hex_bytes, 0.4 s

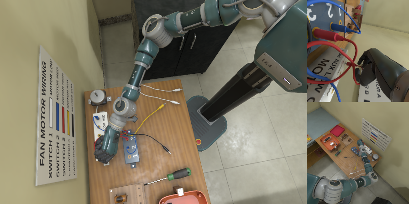R -185 761 44, -81 46 -36, 34 -12 -93, 4, tips 18 33 106, 18 61 108, 6 43 74, -10 40 66, -22 40 59. Base. Camera 865, 5 94 33, 100 -6 0

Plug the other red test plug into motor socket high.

800800800800800800FFF80182E8008127BE7FE80080080080080080080B7F1814800800800
